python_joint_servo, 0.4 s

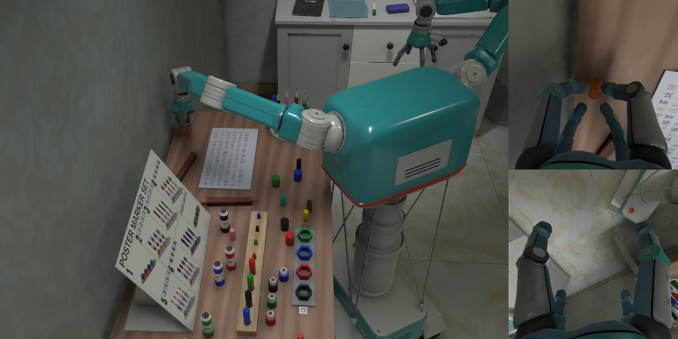R joints 138 91 -121 129 116 -77 -19, 342 -320 225, 0 0 -100, 31 95 0, 126, tips 0 -73 123, 72 0 123, 0 72 123, -72 0 123. L joints 91 60 -114 48 -61 63 -69, 601 519 57, 10 9 -99, 38 -92 -4, 31, tips 0 22 123, 22 0 123, 0 -22 123, -22 0 123. Torso joints 349. Base. Camera -950 879 1259, 68 -28 -68, -41 -91 -4
right.servo_j([2.400, 1.584, -2.118, 2.255, 2.025, -1.352, -0.336])
right.gripper.move(0.126)
right.move_thumb(0.000, -0.073, 0.123)
right.move_index(0.072, 0.000, 0.123)
right.move_middle(0.000, 0.072, 0.123)
right.move_ring(-0.072, 0.000, 0.123)
left.servo_j([1.582, 1.052, -1.988, 0.843, -1.057, 1.102, -1.196])
left.gripper.move(0.031)
left.move_thumb(0.000, 0.022, 0.123)
left.move_index(0.022, 0.000, 0.123)
left.move_middle(0.000, -0.022, 0.123)
left.move_ring(-0.022, 0.000, 0.123)
torso.move(0.349)
base.move(0.000, 0.000, 0.000)

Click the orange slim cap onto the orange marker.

left.servo_j([1.544, 1.032, -1.981, 0.825, -1.057, 1.074, -1.199])
left.move_index(0.022, 0.000, 0.122)
left.move_middle(0.000, -0.022, 0.122)
left.move_ring(-0.023, 0.000, 0.123)
